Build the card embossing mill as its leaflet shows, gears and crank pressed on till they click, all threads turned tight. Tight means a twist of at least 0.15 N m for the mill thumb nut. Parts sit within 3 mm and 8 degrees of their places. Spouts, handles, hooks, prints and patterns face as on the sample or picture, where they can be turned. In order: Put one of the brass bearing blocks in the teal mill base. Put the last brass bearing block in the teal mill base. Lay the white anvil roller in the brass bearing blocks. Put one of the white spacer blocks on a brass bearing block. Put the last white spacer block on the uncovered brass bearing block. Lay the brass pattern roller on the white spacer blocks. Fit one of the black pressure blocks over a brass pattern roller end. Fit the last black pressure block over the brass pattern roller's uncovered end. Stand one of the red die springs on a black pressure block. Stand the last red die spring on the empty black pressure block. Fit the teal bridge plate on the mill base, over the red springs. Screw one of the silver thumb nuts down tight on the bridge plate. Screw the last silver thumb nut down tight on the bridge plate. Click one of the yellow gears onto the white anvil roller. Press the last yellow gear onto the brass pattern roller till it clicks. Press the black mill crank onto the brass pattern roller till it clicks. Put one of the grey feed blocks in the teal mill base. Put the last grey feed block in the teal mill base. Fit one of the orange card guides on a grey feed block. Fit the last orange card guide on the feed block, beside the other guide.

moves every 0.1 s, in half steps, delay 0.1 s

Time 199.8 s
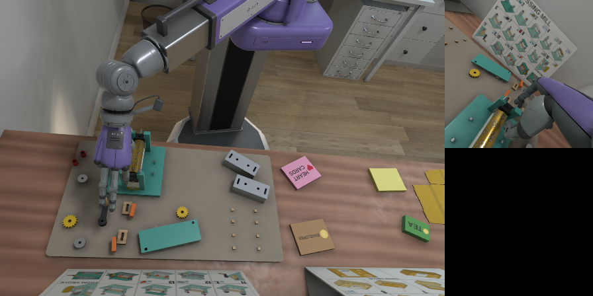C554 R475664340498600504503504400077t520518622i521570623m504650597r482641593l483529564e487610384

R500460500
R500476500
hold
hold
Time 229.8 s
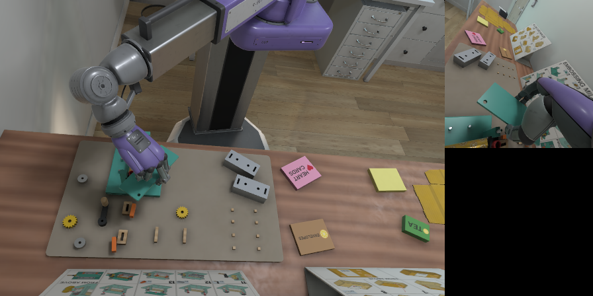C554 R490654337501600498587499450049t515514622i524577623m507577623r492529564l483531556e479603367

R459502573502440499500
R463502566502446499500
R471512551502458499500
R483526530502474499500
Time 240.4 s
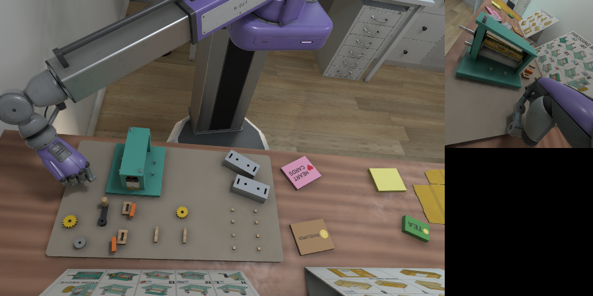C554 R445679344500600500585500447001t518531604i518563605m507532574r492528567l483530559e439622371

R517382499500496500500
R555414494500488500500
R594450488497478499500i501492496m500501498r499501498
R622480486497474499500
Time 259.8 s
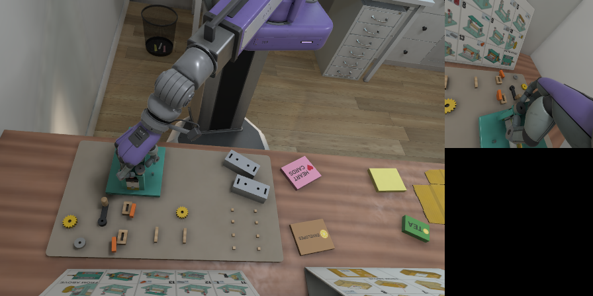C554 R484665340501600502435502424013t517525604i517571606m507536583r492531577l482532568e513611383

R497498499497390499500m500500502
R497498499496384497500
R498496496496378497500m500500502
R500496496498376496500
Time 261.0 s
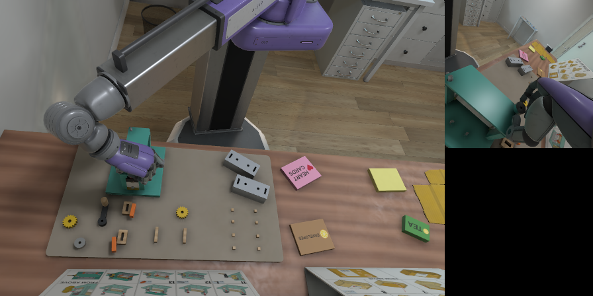C554 R484665339500600500598500520013t517525604i517571606m507536587r491531578l482532570e472612350

hold
hold
R500498500
R500498500500502500500t500503500i500497499
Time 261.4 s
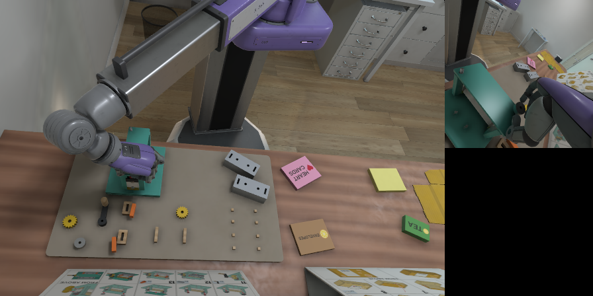C554 R484665339500600500597500526013t517525604i517571606m507536587r491531578l482532570e473612348

R501498502500506500500t500505500i500495499
R501498502500514500500
R499500503500524500500i500496500
R499500503500540500500i500498500
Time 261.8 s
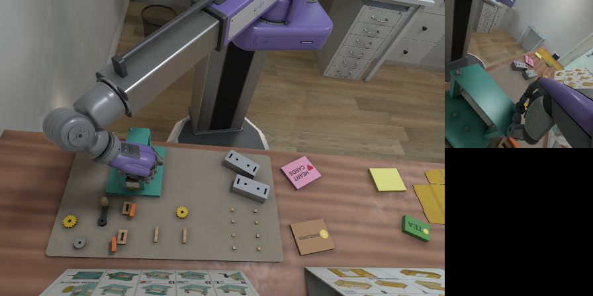C554 R484665339500600500598500519007t517529604i518567605m507536587r491531578l482532570e472612350

R501498502500562500500t500501500i500501500
R499498503500584500500t501499499i501498499m500500499
R499500503501604502500t501502499i501495498m500499497r500499496l501499498
R499500503499618503500t501505498i501492497m500498496l501499496
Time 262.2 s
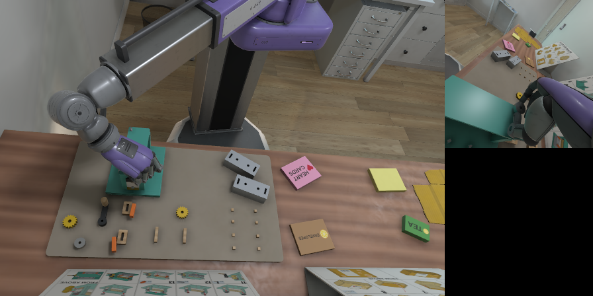C554 R484665339500600502592501462006t517530603i518566605m507536586r491531578l482532570e473612365

R499498503498622501500m500498496r500499496l502499496
R497498504498622501500t500506498i501492497m500498496r500499496l502500496
R500498500500476500500t500507497m500498496r500499496l502500496
Rm500499496r500499496l501499496
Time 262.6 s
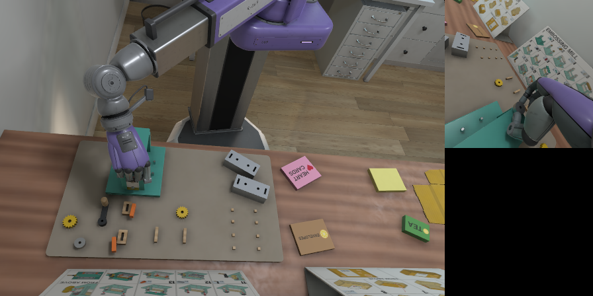C554 R484665340500600502561502421003t517531604i518564605m507533581r492530573l483531564e480611377

Ri501492497m500499496r500499496l500499496
Rm500499496r500499496l500499496
R501500502500498500500m500499496r500499496
R501500502t500504498i501495497r500500498
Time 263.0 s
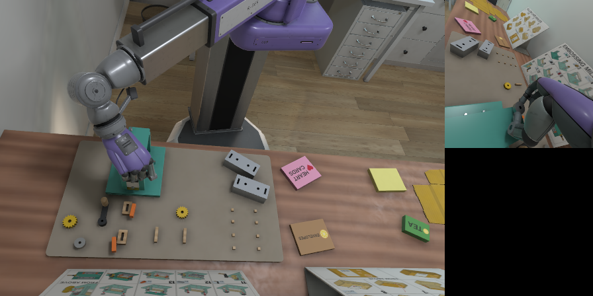C554 R483665339500600502575501434002t517531604i518564605m507532576r492529569l483530559e477611373

R502500504498494501500t500501499i500498499m500500501r500500501l500500501
R502500504496488500500t500499500i500501500m500501503r500501502l500500502
R502498504497480499500
R501498502500468500500t500498500
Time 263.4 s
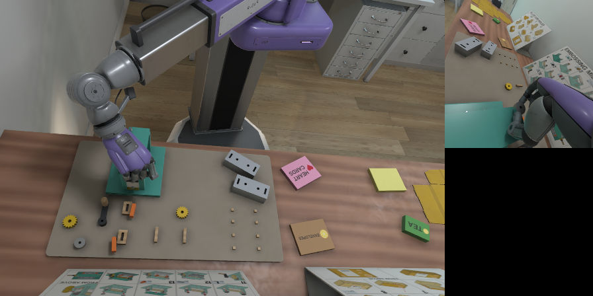C554 R483665340500600500580500440004t517531603i518566605m507533577r492529570l483530560e476612372

R503500501500446500500t500498500i500501500
R503500501500426500500t500496500i500503500
R502498499500414500500t500496500i500504500
R502498499500414500500
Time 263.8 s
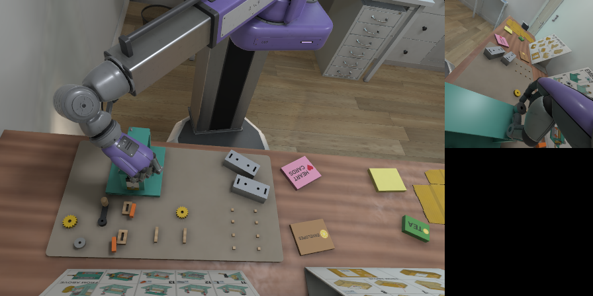C554 R484665340500600500597500476008t517528603i518568605m507533578r492529570l483530561e473612364

R502498499502424499500m500501503r500501503l500500502
R503498501502440499500m500502506l500500504
R503498501500466500500m499503507r500500504l499502507
R503498501501486502500r499501505l499502507
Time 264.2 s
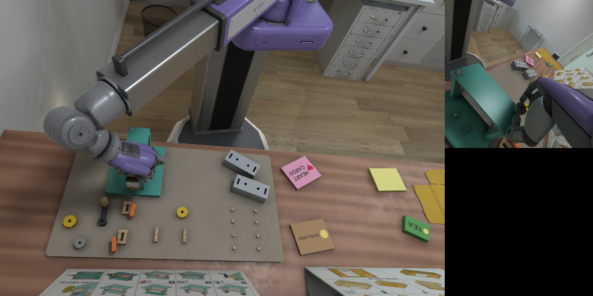C554 R484665340500600499597500526012t517526603i518571605m507535583r492530573l483530564e473612349

Rm499502503r499501503l500501503
R500498500m500501502r499501502l500501502
R500498500500502500500t500502501i500498500r500501501l500501503
R500496500501508497500t500505501i500495500
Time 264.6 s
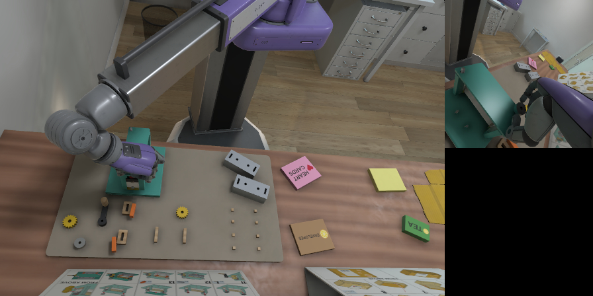C554 R484665340500600500596500527012t517526603i518570605m506536586r491531577l482532568e473612349

R499496498501514497500
R499498498500522500500i500495499
R500498500500534500500i501495499
R501498502500556500500t500501500i500500499
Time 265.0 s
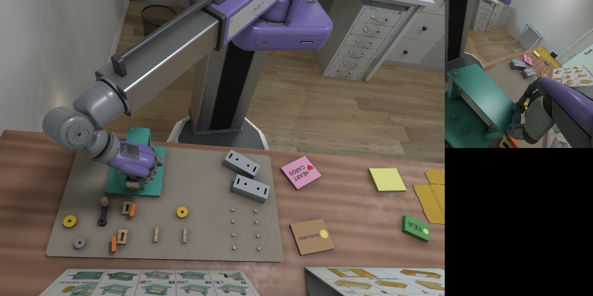C554 R484665339500600501599500512006t517530604i518566605m506536586r491532578l482532570e472612352

R499500503500578500500t500502500
R497500504498598501500t500500499i500498499
R499498503498612501500t501502498i501494498m500499497r500499496l501499498
R499498503500620500500t501504497i502491496m500498496l501499496
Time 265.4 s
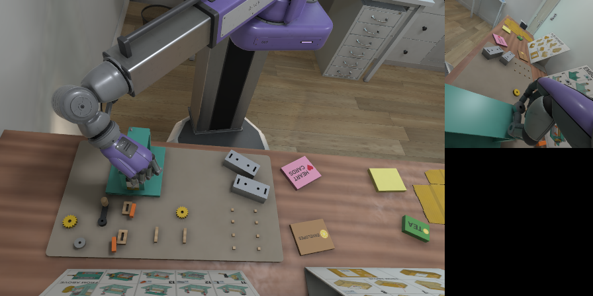C554 R483665339500600501586500448005t517531604i518566605m506536586r491532578l482532570e474612369

R499498503500624500500m500498496r500499496l502499496
R500498504499622503500t500507498i501492497m500498496r500499496l502499496
R500498504499622503500m500498496r500499496l502500496
R500498504499620503500m500499496r500499496l501499496
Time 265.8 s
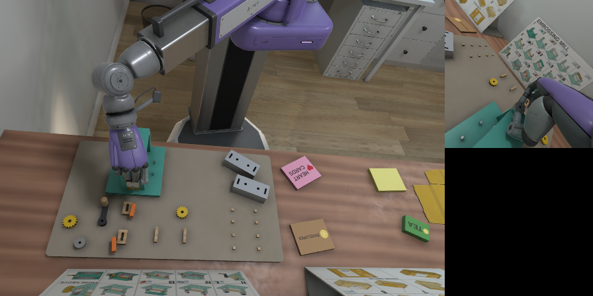C554 R483665340501600501515501401003t518531604i518564605m506534581r492530573l483531564e491611385

R500498504499618503500t500507497m500499496r500499496l501499496
R502500504500612504500m500499496r500499496l500499496
R504500503500608504500m500499496r500499496
R503500501499608503500m501499496r500499496
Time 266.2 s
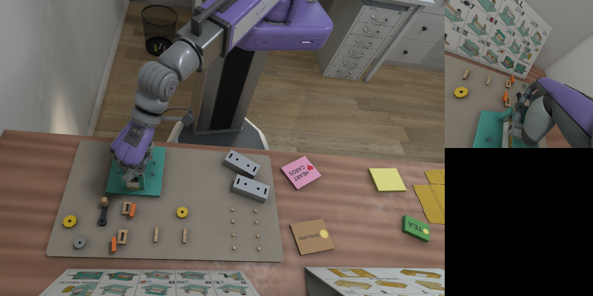C554 R483665340501600501439502421002t518531604i518564605m506532576r492529569l483530559e510611385

R503500501501610502500m501499496r500499496l500501499
R503500501502612504500
R502500499504618503500m500500497r500500496l500501499
R500498500504620503500
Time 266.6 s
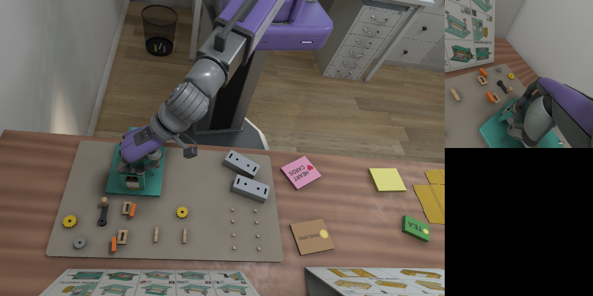C554 R484665341502600499401501489002t518531604i518564605m507532572r492528566l483531558e520611371

R500498500504622503500
R502500499503622501500
R501500497504624500500
R499500498504616498500
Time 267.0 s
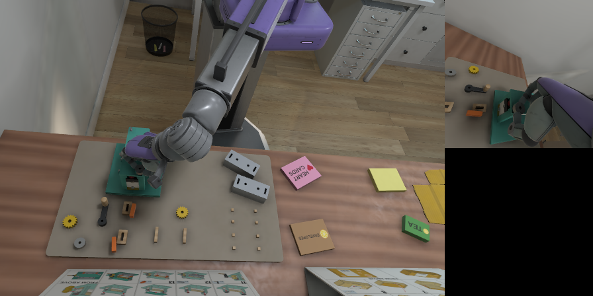C554 R484665340500600499427501568002t517531604i518564605m507532571r492528565l483531557e516612348

R499498498504600498500
R498498501504570498500
R498498501504534498500
hold
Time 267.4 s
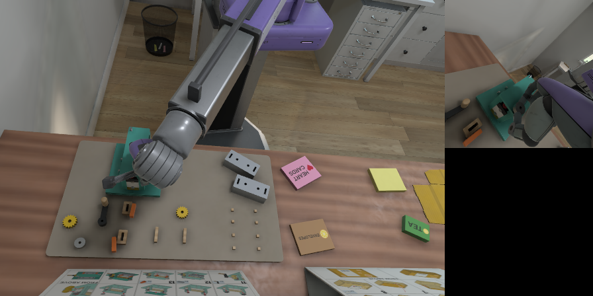C554 R485665340500600500471500596002t517531604i518564605m507532571r492528565l483531557e506612338

hold
R498498501502496499500t501505497i501494497m500500499
R498498501502490499500t500502499i500498499r500500499
R499498503502478499500t500499500i500501500m500500501r500500501
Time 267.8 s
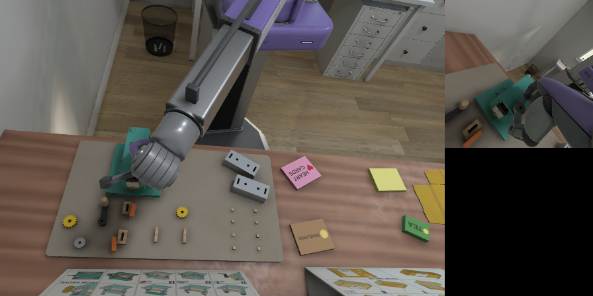C554 R484665340500600500469500595002t517531604i518564605m507532570r492528565l483531557e507612338

R499498503499466498500m500500501r499500500
R499498503499446498500t500498500i500501500r500500499
R499498503500426500500i500501500r500500499
R500500504500404500500t500496500i500503500
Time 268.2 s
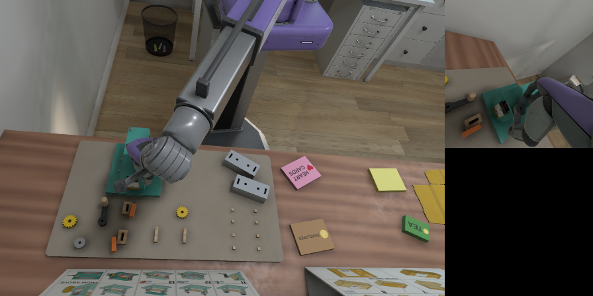C554 R484665340501600500437500577005t517529604i518566605m507532571r492528565l483531557e514612344

R500500504500388500500t499494500i499505500m500501505r500500503l500500503
R500498504500378500500m499502509r500501506l500500505
R499498503498376501500t500498500m499502509l500501510
R499498503498376501500t501501500m499503509l500501506
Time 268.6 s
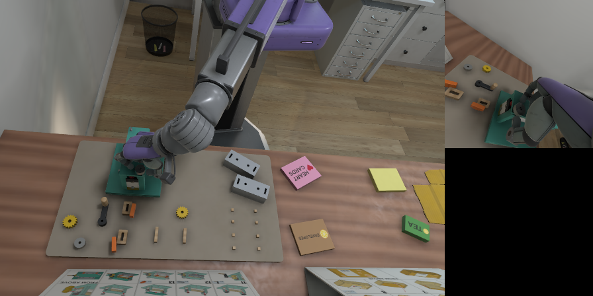C554 R484665340501600501401501517013t516523604i517570605m507533577r492529569l483531560e520611359

R499498503497378499500m500502507r499501503l500500503
R498498501497382499500r499501503l500500502
R496498502496388500500i500499500m500501503l500501504
R497498499496392500500m500501502r500501503l500501502
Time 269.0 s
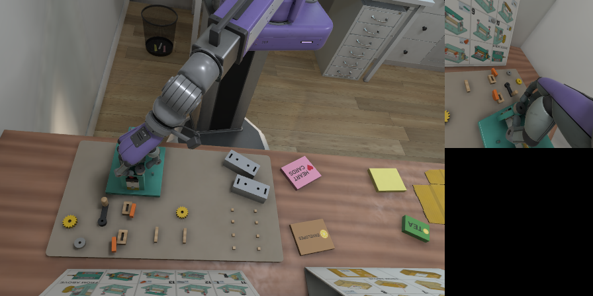C554 R484665341501600502429502430013t517525604i517571606m506535585r491530574l482531566e513611383

R497498499497396499500r500501503l500501502
R497498499497392499500l500501502
R499498498497384499500l500500504
R498498496496378497500r500500501l500500503
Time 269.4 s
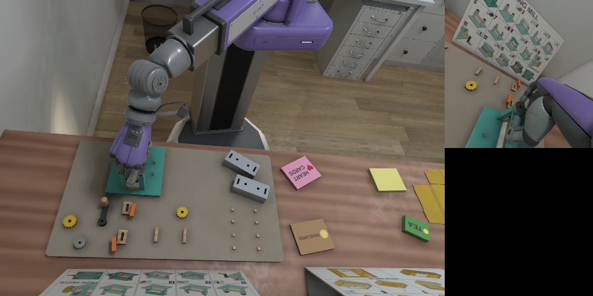C554 R483665340499600502497501400013t517525604i517570606m506536586r491531577l482532569e496611387

R500498496498376496500
R501496497498376496500
R503496496499376498500
R502498499501376497500
